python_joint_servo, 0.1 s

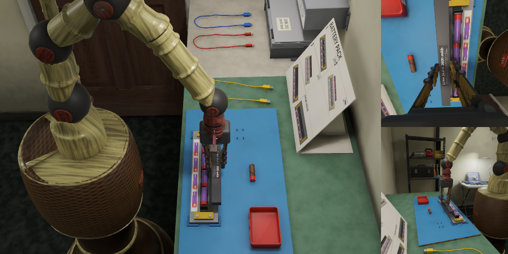R joints 1 2 40 108 0 30 -95, 468 -9 84, 0 0 -100, -100 -6 0, 29. Torso joints 267. Camera 557 -970 1320, -11 67 -74, 99 10 -6
arm.servo_j([0.021, 0.041, 0.695, 1.880, -0.002, 0.519, -1.653])
arm.gripper.move(0.029)
torso.move(0.267)

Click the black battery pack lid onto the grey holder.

arm.servo_j([0.018, -0.006, 0.712, 1.942, -0.001, 0.495, -1.650])
arm.gripper.move(0.000)
